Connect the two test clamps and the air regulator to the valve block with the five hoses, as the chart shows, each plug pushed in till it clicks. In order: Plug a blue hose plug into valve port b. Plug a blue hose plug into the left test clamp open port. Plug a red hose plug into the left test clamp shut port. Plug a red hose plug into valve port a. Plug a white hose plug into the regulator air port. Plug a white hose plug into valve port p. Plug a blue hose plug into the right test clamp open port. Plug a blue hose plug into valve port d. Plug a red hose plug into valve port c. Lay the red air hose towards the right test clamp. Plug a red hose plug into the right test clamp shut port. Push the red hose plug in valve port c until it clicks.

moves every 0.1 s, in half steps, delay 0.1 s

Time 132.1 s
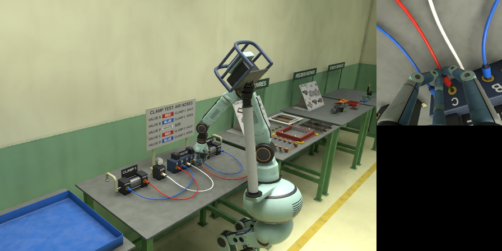C519 R522722710496600503402496520000t500498646i511509646m492503643e581595691

R493502507
R491500509
R493500509
R495500505
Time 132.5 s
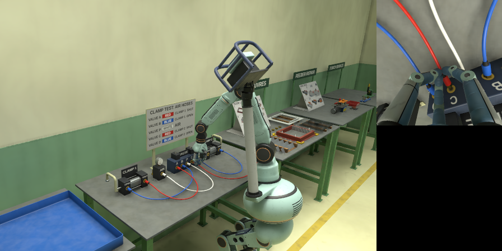C519 R520722711497600503402496519000t500498646i511508646m492503643e579596692

hold
hold
hold
hold
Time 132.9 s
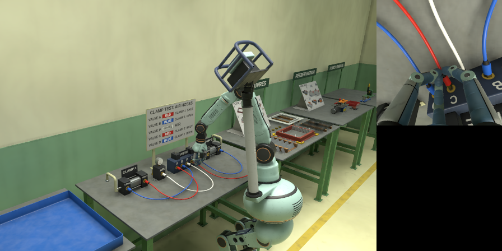C519 R520722711497600503402496519000t500498646i511508646m492503643e579596692

hold
R493496505
R490496511
R488496513
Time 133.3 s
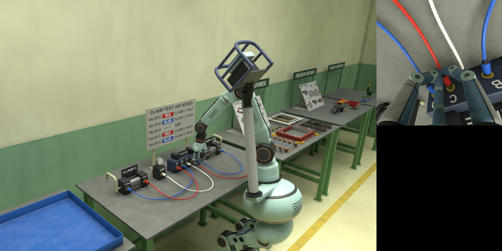C519 R520722712497600503402496519000t500497646i511508646m493503643e579596692

R486498512
R484498514
R484500516
R482500516
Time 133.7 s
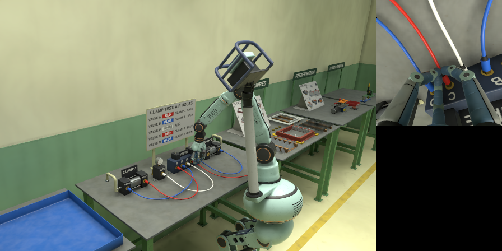C519 R518722714497600502402497519000t500496647i510505646m492501643e578597693

R484500514t500522485i476486481m520492486
Rt500518488i480489486m516495490
Rt500515492i485493491m511498495
R495500505t500511494i490496494m506501498
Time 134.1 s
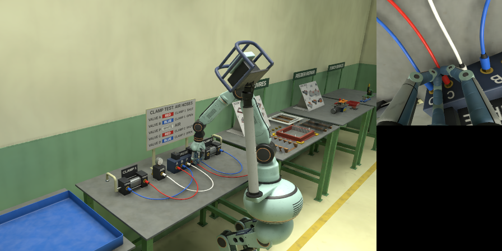C519 R518722714497600502402497519000t500494647i510503646m492500643e577597693

R502502500t500508496i494499497m502504500
R505502497
R505502495
hold
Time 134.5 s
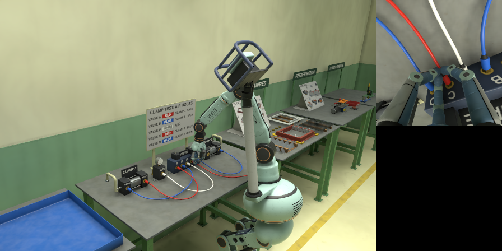C519 R519722714496600503402496519001t500496647i511506646m491503644e578596692

Rm503500499
R500500500t500500498i498499498m500502500
R498500502t500488500i505503500m493505502
Rt500482500i509505500m489508502
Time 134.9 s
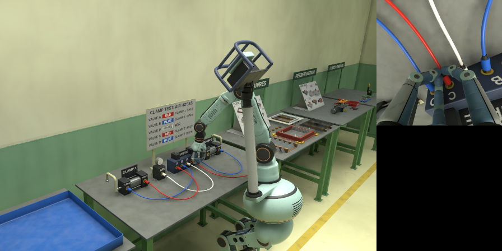C519 R518722714496600503402496519005t500494646i512507646m490504644e578597692

Rt500482501i510506501m488509503
Ri507504501m490508502
Rm491508502
Rm492507502
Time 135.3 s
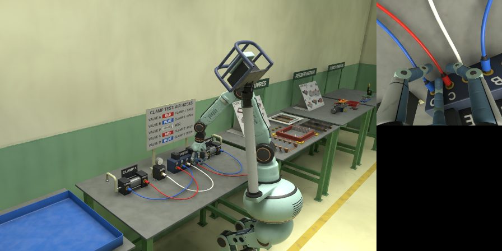C519 R519722713496600503402496520030t500476647i521512647m482509646e578596692

Rm492507502
Rm492507502
Rm492507502
Rm492507502
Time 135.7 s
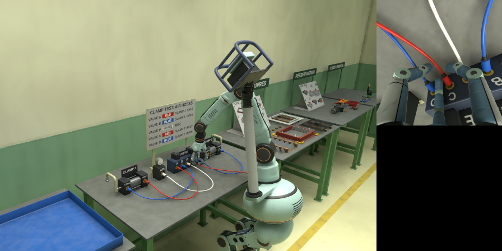C519 R519722713496600504402496520032t500476647i521512647m480511646e579596692

Rm492507502
Rm493508501
hold
hold
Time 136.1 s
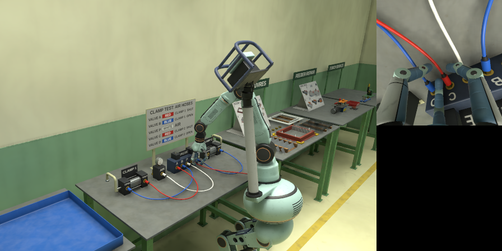C519 R519722713496600504402495520032t500476647i521512647m479512646e579596692

hold
hold
Rm492508502
hold
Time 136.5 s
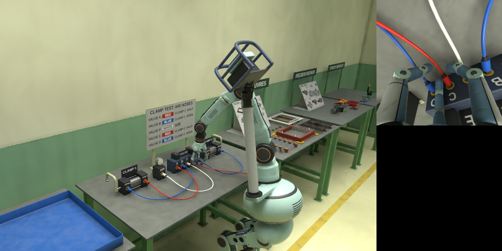C519 R519722713496600504402495520032t500476647i521512647m480512646e579596692

hold
hold
hold
Rm493507501
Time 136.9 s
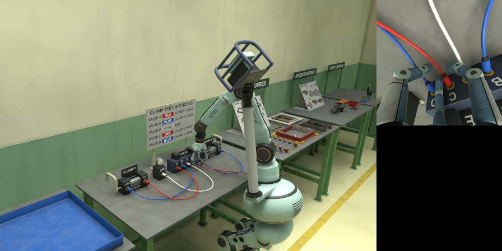C519 R519722713496600504402495520033t500476647i521512647m479512647e579596692

hold
hold
hold
hold
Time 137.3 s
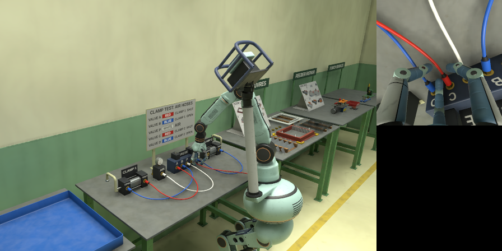C519 R519722713496600504402495520033t500476647i521512647m479512647e579596692

hold
hold
hold
hold
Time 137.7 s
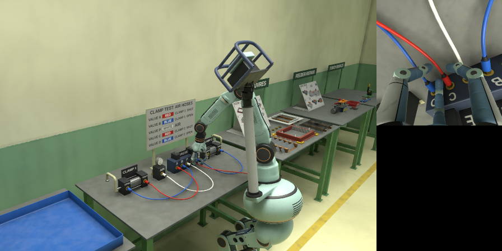C519 R519722713496600504402495520033t500476647i521512647m479512647e579596692

hold
hold
Rm493507501
hold
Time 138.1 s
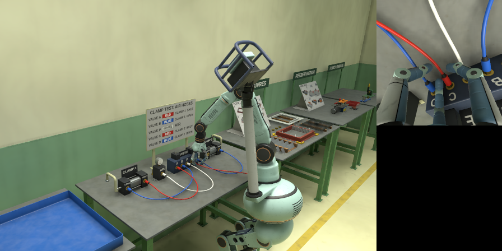C519 R519722713496600504402495520032t500476647i521512647m479512647e579596692

hold
hold
hold
hold
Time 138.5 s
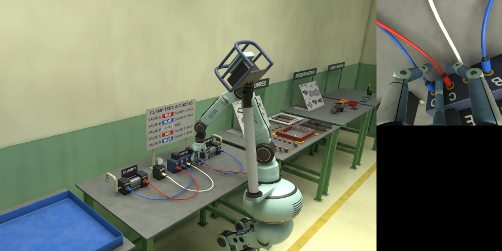C519 R519722713496600504402495520032t500476647i521512647m479512647e579596692

hold
hold
hold
hold
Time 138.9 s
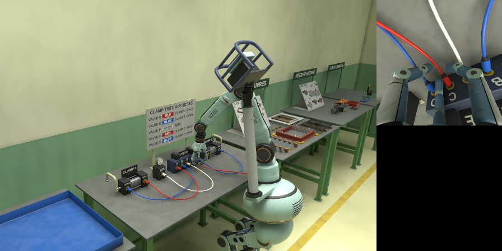C519 R519722713496600504402495520032t500476647i521512647m479512647e579596692

Rm492508501
hold
hold
hold
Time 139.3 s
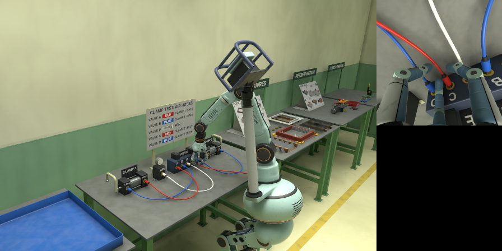C519 R519722713496600504402495520033t500476647i521512647m479512646e579596692

hold
hold
hold
hold
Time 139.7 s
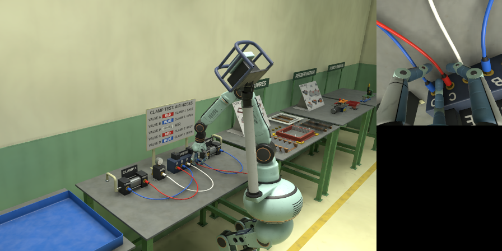C519 R519722713496600504402495520033t500476647i521512647m479512646e579596692

hold
hold
hold
hold
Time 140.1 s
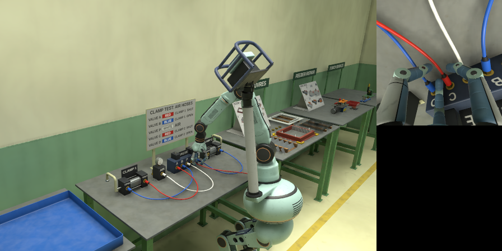C519 R519722713496600504402495520033t500476647i521512647m479512646e579596692

Rm492508502
hold
hold
hold
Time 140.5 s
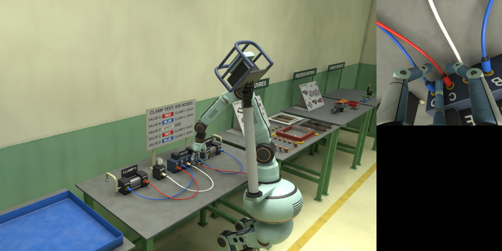C519 R519722713496600504402495520033t500476647i521512647m478513647e579596692

Rm493507501
hold
Rm494507501
R495496505
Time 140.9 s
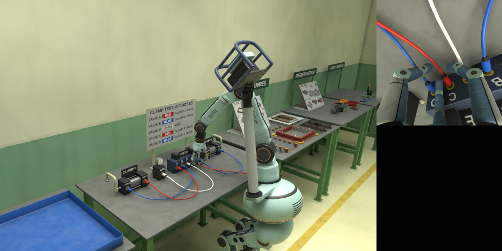C519 R519722713496600504402495520033t500476647i521512647m478512647e579596692

R499478504498502498500
R507460505496508497500
R525454524496514497500m496504501
R540456544497522495500m501499500
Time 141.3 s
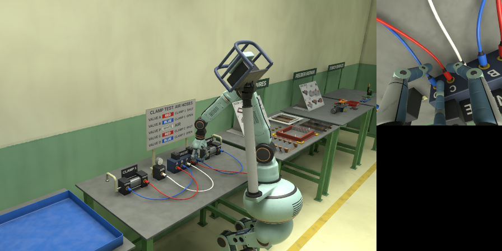C519 R522715715497600503403497526038t500476647i521512647m473519648e584594691

R542466548495524495500m505495499
R534478545495522495500m505494499
R520490527498514498500m504495499
hold
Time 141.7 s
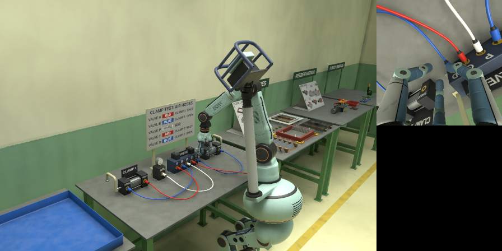C519 R529709724500600500409500541034t500476647i521512647m478513647e589593691

R500500500
hold
hold
hold
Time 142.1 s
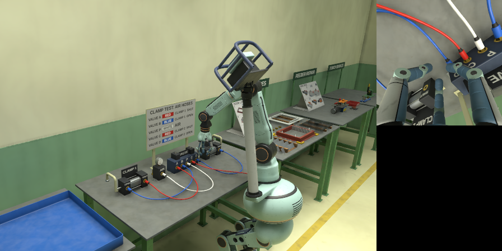C519 R529709724500600500409500541033t500476647i521512647m478512647e589593691

R500500500500502500500
hold
hold
B496500500
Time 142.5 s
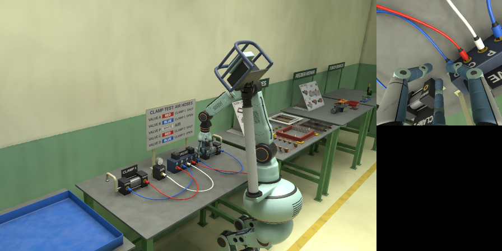C519 R529709724500600500409500541033t500476647i521512647m478512647e589593691

B487500500
B474500500
B461500500
B450500499
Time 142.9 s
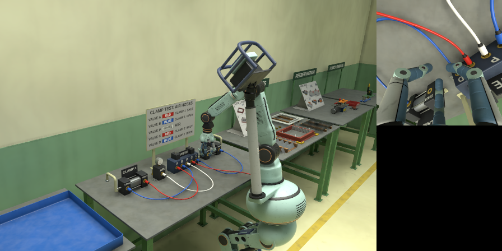C519 R536709717500600500409500541033t500476647i521512647m478512647e596593683

B443501499
B440501500
B441500500
B446500499
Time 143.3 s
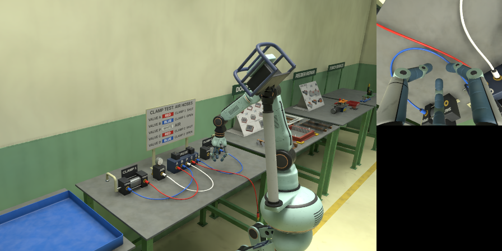C519 R555709698500600500409500542033t500476647i521512647m478512647e614593665

B452500499
B461500500
B474500500
B488500500
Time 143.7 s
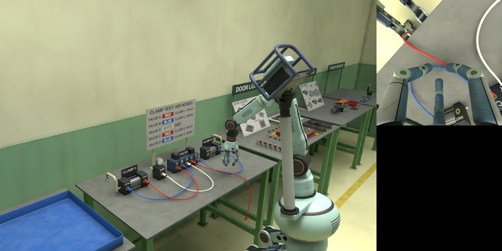C519 R568709686500600500409499542033t500476647i521512647m478512647e627593653

hold
hold
hold
hold
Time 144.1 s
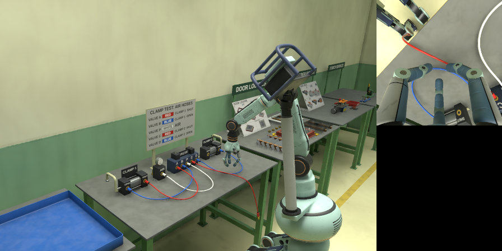C519 R568709686500600500409500542033t500476647i521512647m478512647e627593652

hold
hold
hold
hold
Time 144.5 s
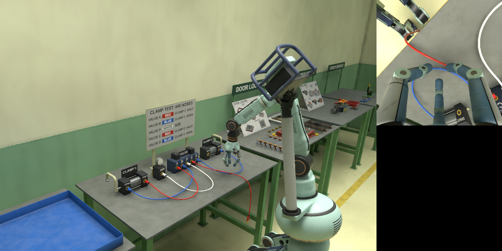C519 R568709686500600500409500542033t500476647i521512647m478512647e627593652

hold
hold
hold
hold
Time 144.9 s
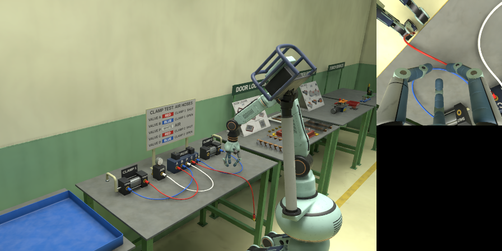C519 R568709686500600500409500542033t500476647i521512647m478512647e627593652

hold
hold
hold
hold
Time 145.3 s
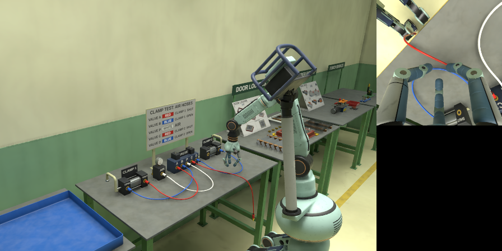C519 R568709686500600500409500542033t500476647i521512647m478512647e627593652

hold
hold
hold
hold
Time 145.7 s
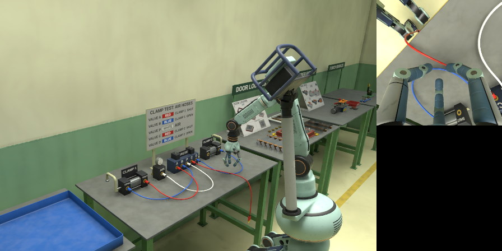C519 R568709686500600500409500542033t500476647i521512647m478512647e627593652

hold
hold
hold
hold
